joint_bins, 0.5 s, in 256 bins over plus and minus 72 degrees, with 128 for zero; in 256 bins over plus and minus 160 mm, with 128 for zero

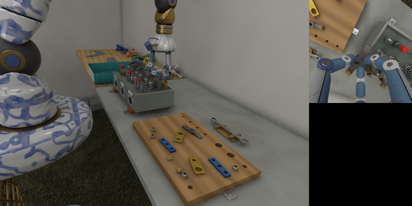R joints -4 21 3 103 -2 56 -80, 502 50 154, 0 -1 -100, 3 100 -1, 18, tips 0 -21 147, 13 8 147, -13 8 146. Torso joints 514. Base. Camera 163 -577 354, 41 82 -41, 90 -43 4

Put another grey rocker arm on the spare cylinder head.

107 134 130 107 127 143 149 6 128 128 128 128 128 128 128 128 128 129 128 128 128
